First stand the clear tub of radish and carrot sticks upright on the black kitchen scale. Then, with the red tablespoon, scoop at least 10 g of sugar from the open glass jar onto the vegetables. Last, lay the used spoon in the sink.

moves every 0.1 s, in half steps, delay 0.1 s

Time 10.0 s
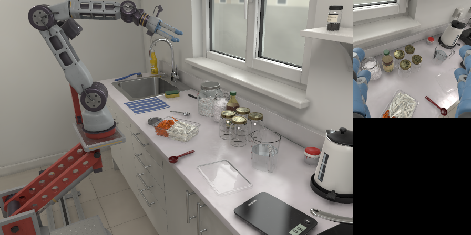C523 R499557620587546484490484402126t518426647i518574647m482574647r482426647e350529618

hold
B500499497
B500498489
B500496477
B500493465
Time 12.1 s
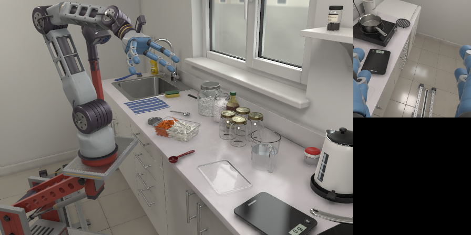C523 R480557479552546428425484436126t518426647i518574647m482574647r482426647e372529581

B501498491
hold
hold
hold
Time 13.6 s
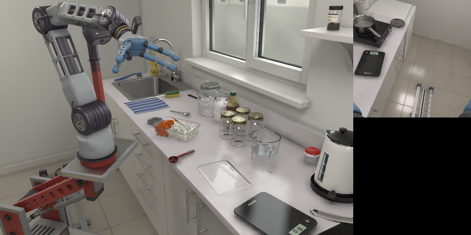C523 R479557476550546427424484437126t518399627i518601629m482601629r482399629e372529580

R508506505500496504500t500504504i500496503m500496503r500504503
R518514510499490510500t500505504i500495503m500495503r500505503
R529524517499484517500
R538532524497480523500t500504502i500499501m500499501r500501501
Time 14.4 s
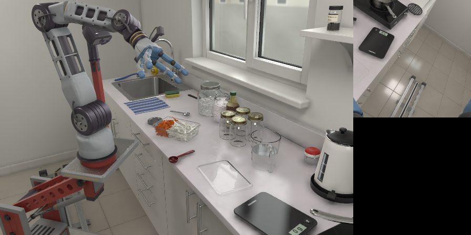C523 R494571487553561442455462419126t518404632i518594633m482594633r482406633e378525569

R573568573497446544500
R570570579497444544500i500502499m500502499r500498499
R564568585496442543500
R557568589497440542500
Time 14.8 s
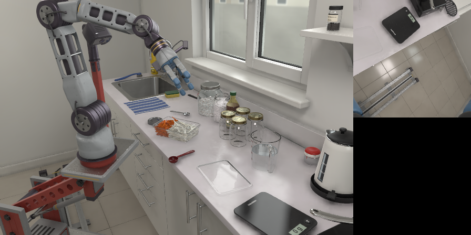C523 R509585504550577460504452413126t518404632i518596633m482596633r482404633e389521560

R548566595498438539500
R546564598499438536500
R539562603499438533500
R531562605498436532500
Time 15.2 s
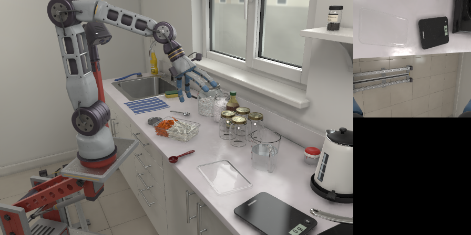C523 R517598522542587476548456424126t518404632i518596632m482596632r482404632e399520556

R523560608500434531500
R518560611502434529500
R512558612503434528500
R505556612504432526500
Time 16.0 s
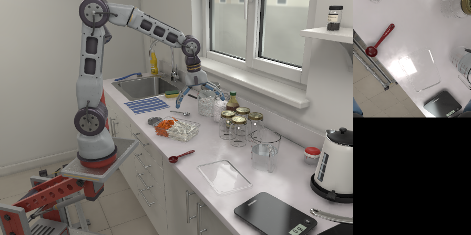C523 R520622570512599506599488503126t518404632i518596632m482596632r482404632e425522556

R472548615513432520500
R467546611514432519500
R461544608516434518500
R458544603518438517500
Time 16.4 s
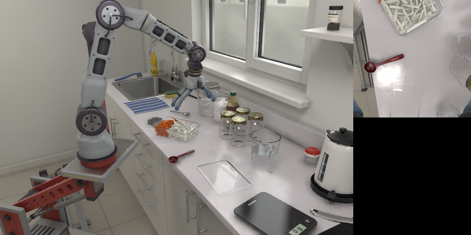C523 R513632594492599514587500550126t518404632i518596632m482596632r482404632e437525562

R457544594517444516500
R460548581516454514500
R462558561512468509500
R468566543508480505500
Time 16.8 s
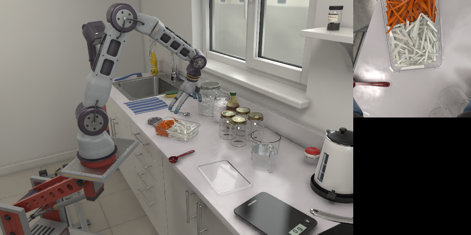C523 R503644614474595519560501580126t518404632i518596632m482596632r482404632e448530572

R476558526504490502500
R485544514
R493522504
hold
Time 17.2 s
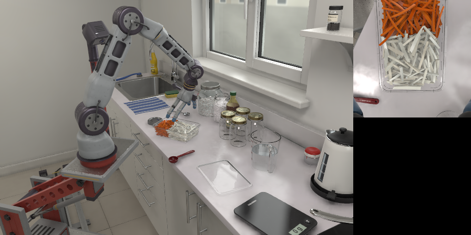C523 R499653618472594519556500583126t518404632i518596632m482596632r482404632e451533575

hold
hold
R495516503t500502502i500498501m500498501r500502501
R490536506t500504503i500496503m500496503r500504503
R486554511501500502500t500508505i500491506m500491506r500509506
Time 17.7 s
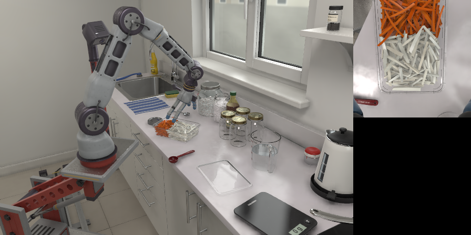C523 R499654618472594519557500582126t518405632i518596633m482596633r482404633e452533576

R484560512t500501500i500499500m500499500r500501500
R484560512t500498498
R483554510
R485546509
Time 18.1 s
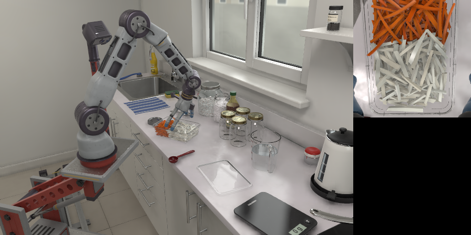C523 R495666620471594519556500583126t518408634i518592635m482592635r482408635e457537580

R488538507
R494520506
R498508501500502500500
hold
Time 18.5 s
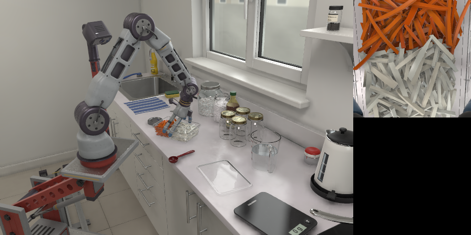C523 R493674622471594519557500582126t518407633i518593634m482593634r482407634e460540583

hold
Rt500501501i500498502m500498502r500502502
Rt500504504i500494505m500494505r500506505
Rt500508506i500491507m500491507r500509507
Rt500510507i500489507m500489507r500498498
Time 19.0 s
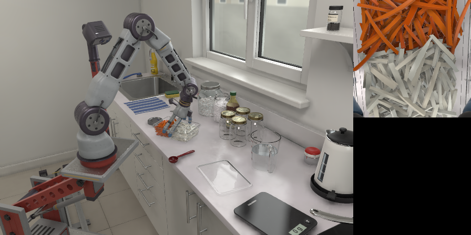C523 R493674622471594520557500582126t518408635i518591636m482591636r482408635e460540583

Rt500511507i500488507m500499500
Rt500504503i500488506r500498498
Rt500501500i500497501m500493503r500502501
Rt500508503i500488505m500484508r500511507
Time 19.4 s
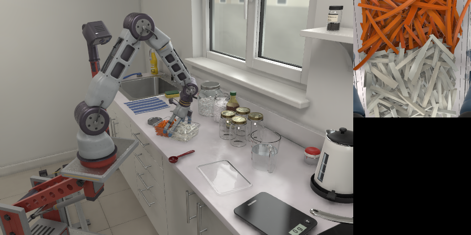C523 R493674622472594520557500582126t518415640i518581643m482587638r482407634e460540583

Rt500515506i500479507m500475510r500520510
Rt500517506i500476507m500477508r500520509
Rt500516506m500480507
Rt500515506m500484506r500514507
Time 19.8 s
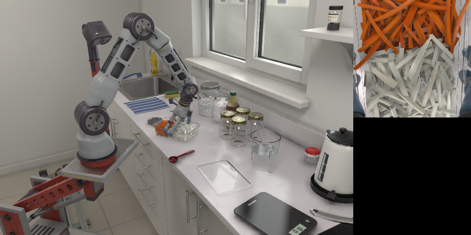C523 R493674622472594520557500582126t518417641i518576644m482578643r482414638e460540583

Rr500512506
Rt500514505
hold
R499500503
R500488500
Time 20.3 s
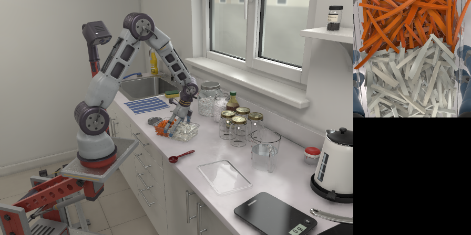C523 R493674622471594519557500582126t519421643i518570646m482572645r482419640e460540583

R501472497
R508458479502506499500
R516454457502514499500
R527460432500522500500t500512504i500485504m500491503r500507503
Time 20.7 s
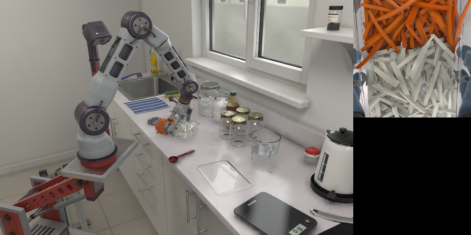C523 R494668619472594521559500580126t518423643i518570646m482571646r482421642e456536578

R531468416500526500500
R535474404500530500500
R537476400500532500500
R538478397498534501500t500513504i500484504r500506502
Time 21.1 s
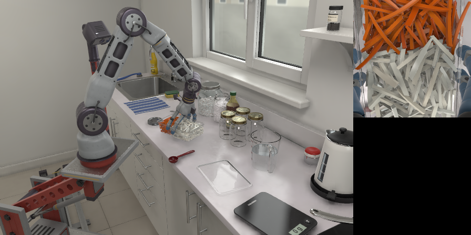C523 R500663604476594526572499569126t518423643i518570646m482571646r482421642e455533569

R537478395497534499500
R537480395497532499500
R538482397500532500500
R538486397500532500500m500492502r500504502
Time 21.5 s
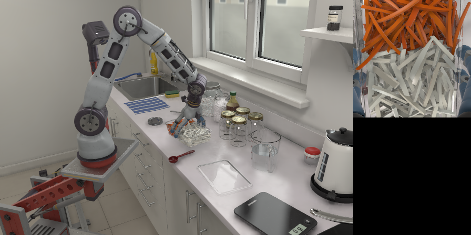C523 R509659579484594530588500547126t518423644i518570647m482571646r482421642e454531555

R540488396497532499500
R540490396497532499500
R537492395500532500500
R537494395500530500500t500514504m500494502
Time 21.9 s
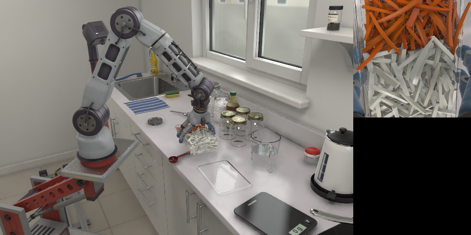C523 R517657558492594533597500525126t518423644i518570647m482570646r482421642e455533545

R538496397498530501500
R540496396497532499500
R540496396497532499500
R540496396499532498500
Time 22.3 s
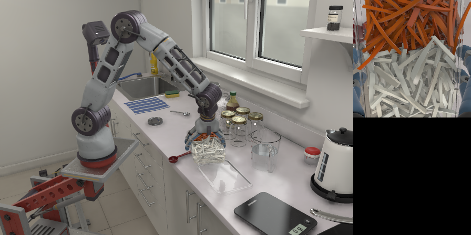C523 R526657536500594534600500502126t518423644i518570647m482570646r482421642e459536536

R541498398500532500500
R542496400500532500500
R544496400498532501500
R547496401497532499500t500514504i500483504m500495502r500503501
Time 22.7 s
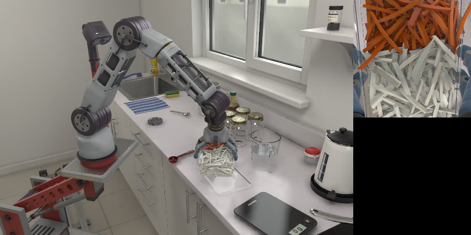C523 R535657514507594533598501478126t518424644i518570647m482570646r482421642e463541525

R550496401499532498500
R551494403499532498500
R554494404500532500500
R556494407500532500500
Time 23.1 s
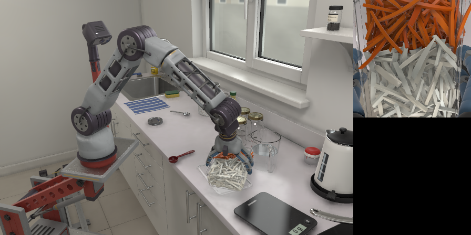C523 R546656493514594530590500456126t518424644i518570647m482571646r482421642e468550515

R557494409499534498500
R560492410499534498500
R559494408499532498500
R555498413497530499500
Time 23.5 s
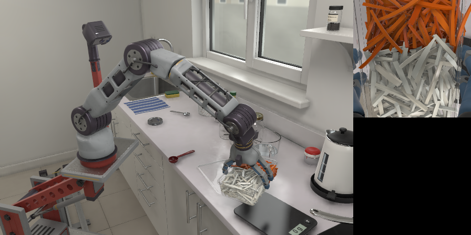C523 R557656476520594527578501438126t518424644i518570647m482571646r482421642e473558508

R549504423497528499500i500482505r500502501
R539520441499522498500
R528536457499514498500
R515538479500508500500t500518505i500466502m500467504r500526509
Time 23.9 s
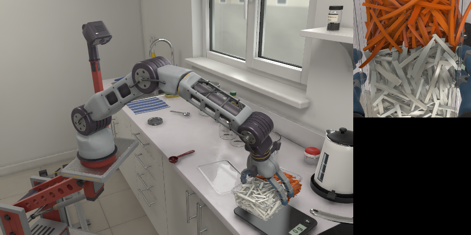C523 R568659459525594521564501423126t518424644i518571647m482571646r482421642e480574499

R506530494t500526506r500530510
R500514500499500498500
Rt500527506i500469502m500473503r500530509
hold
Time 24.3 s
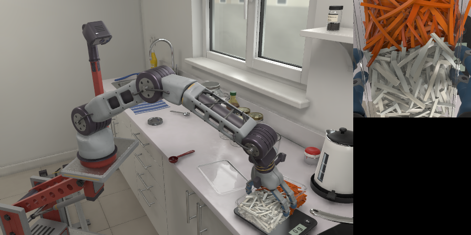C523 R569665457525595521562501421124t518425645i518566646m482563646r482424644e481577498

R498496501
Rt500525504i500469502m500474503r500529507
R500498500498500501500
R500500500496500505500
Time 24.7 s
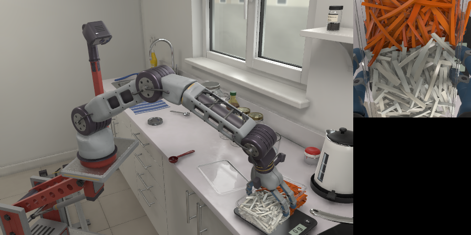C523 R569665457526595520562500422122t518427645i518565646m482563646r482426645e481576498

R500504500494500509500
R501504502495500508500
R501506502
R498506501498500501500
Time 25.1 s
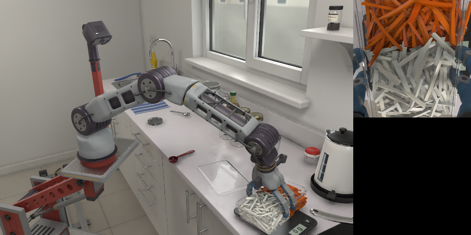C523 R569667457521596517562500422122t519427645i518565646m482563646r482426646e483578499

R497506499
R500506500
R500508500
R500496500
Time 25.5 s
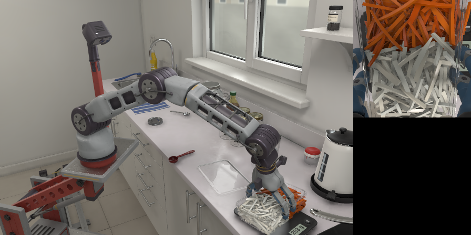C523 R569668457520597516562500422122t519427645i518565646m482563646r482426645e483579499

Rt500526504m500473502r500529507
R500496500
hold
hold
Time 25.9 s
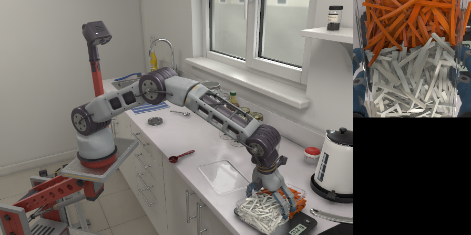C523 R569668457520597516562500422122t519428645i518565646m482562646r482426646e483578499

hold
R500500500t500525504m500475503
Rt500513503i500485503m500489503r500516505
Rt500493497i500509497m500513497r500496497
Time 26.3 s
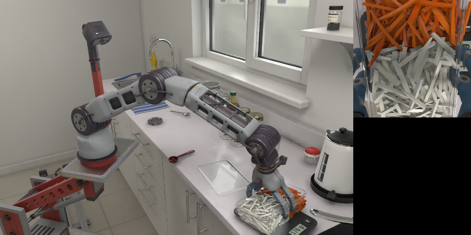C523 R569668457520597516562500422122t519428645i518565646m482562646r482426646e483578499

Rt500484492i500523491m500526491r500484491
Rt500483491i500524489m500526489r500483490
Rt500488493i500519490m500520490
Rt500495497i500507496m500507496r500495496
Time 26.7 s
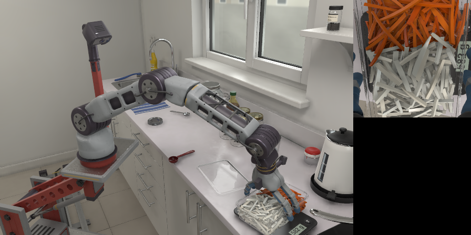C523 R569668457521596516562500422126t519411637i518588637m482588637r482412637e483578499

Rt500499500i500501500m500500499r500499500
Ri500498501m500498501
hold
R500496500t500501500r500501500
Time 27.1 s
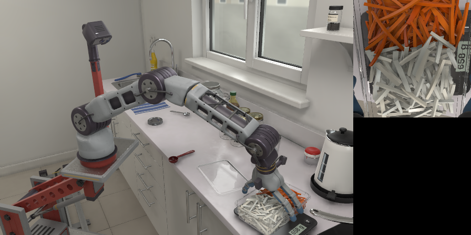C523 R569668457521596516562500422126t519409636i518591635m482591635r482409636e483578499

R495478496
R491458494
R487436489
R485428488
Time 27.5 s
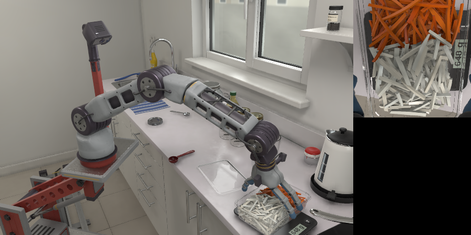C523 R568662456521596516562500422126t519410636i518590636m482591636r482410636e481574499

R485434488
R490456492
R495478496
hold
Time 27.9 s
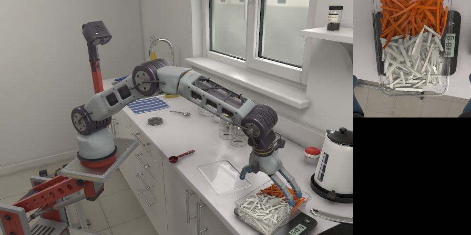C523 R566651454521596516562500422126t519410636i518590636m482591636r482410636e478571500

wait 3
Rt500501501i500499501m500499501r500501501
Rt500505504i500495504m500494504r500505504
Rt500511508i500489508m500489508r500511508
Rt500514509i500486509m500486509r500514509
